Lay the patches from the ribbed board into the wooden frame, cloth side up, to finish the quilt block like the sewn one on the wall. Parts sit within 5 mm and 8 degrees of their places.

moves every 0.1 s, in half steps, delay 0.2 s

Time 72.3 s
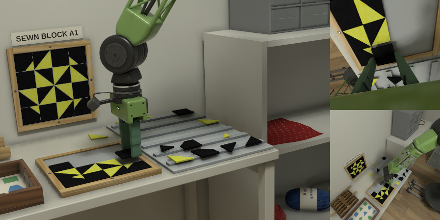C515 R476603531500600500454500589049e546452506

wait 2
R500504500
R500508500
R500510500
R502510499
R502510499
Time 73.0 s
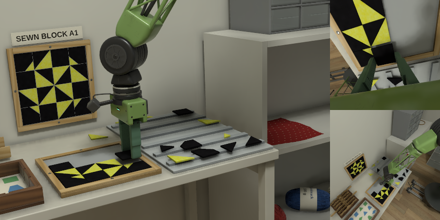C515 R475604531500600500454500589049e546452506

R500508500
R500506500
hold
hold
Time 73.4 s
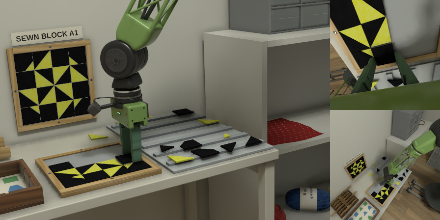C515 R476606531500600500454500589049e545453507

R501500497
hold
hold
hold
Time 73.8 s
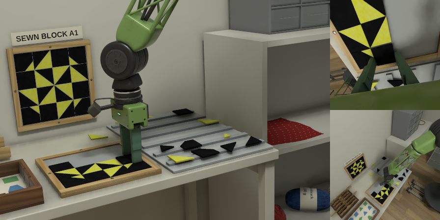C515 R476607531500600500454500589049e545454507

R500500500500500500510
R500500500500500500503
R500496500
R500490500
R499486503500500500490
